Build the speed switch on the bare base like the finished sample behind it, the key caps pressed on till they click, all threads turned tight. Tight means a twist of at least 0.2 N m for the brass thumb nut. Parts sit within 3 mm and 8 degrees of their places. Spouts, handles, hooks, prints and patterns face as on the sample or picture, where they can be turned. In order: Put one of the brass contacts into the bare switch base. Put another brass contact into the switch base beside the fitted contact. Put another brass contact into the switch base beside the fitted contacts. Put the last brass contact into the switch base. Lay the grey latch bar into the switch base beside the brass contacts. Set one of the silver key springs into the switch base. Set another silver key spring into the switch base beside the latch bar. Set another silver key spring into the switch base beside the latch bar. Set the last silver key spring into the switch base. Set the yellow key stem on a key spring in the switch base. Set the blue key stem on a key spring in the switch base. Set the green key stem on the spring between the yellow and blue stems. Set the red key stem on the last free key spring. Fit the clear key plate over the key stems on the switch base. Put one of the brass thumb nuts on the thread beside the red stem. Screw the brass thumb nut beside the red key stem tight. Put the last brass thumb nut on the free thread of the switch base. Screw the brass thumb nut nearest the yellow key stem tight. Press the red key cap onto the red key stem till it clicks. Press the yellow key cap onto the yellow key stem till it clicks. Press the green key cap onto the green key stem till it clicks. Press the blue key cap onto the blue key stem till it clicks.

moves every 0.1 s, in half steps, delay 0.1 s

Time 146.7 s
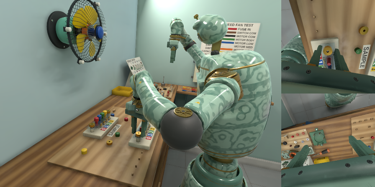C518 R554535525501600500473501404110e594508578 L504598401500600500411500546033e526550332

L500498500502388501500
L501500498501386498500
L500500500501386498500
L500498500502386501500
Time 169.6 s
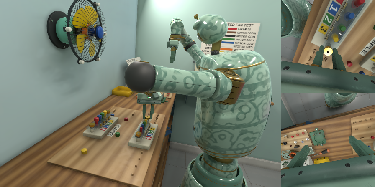C518 R554535525501600500473501404110e594508578 L515597439501600500400500509023e502531369

L502500501499614502500
L502500501499614502500
L502500501499614502500
L502500501500614500500
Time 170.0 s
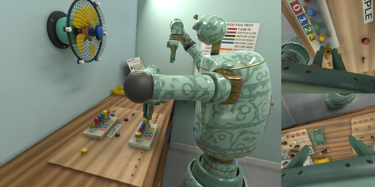C518 R554535525501600500473500404110e594508578 L515597440501600500443500582023e502538369

L502500501500614500500
L502500501500612500500
L502500501500612500500e504540501
L502500499500614500500
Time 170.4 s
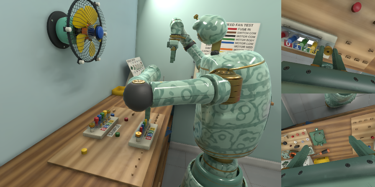C518 R554535525501600500473501404110e594508578 L515597440501600500527500596023e502545369

L501500498499614502500
L501500498499614502500
L501500498499614502500
L501500498499612502500e506540508
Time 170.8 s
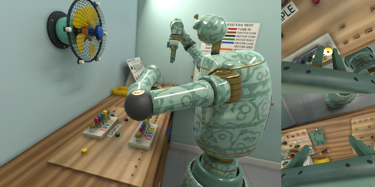C518 R554535525501600500473500404110e594508578 L515597440500600500591500541023e503553369

L501500498499612502500
L501500498499606502500
L501500498499566502500
L501500498499522502510
